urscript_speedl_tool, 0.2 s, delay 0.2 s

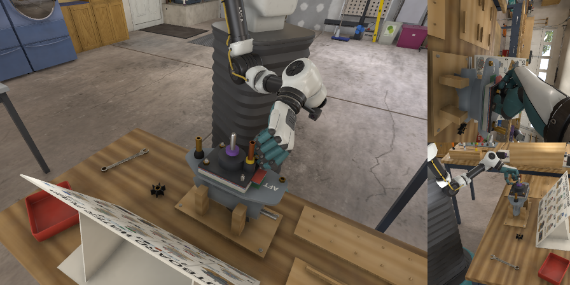R 96 363 412, -71 70 -10, 15 1 -99, 7, tips 17 31 106, 18 63 108, 7 43 72, -10 40 64, -21 40 58. Base. Camera 562, 1 61 79, 100 -1 0

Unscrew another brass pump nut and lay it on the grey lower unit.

speedl(in_tool([0.000, 0.000, 0.000, -0.19, -0.01, -0.19]), a=5)
rq_move(250)
set_thumb([0.002, -0.004, -0.006])
set_index([0.003, -0.007, -0.005])
set_middle([0.000, 0.000, 0.000])
set_ring([0.000, 0.000, 0.000])
set_little([0.000, 0.000, 0.000])
set_base([0.000, 0.000, 0.00])
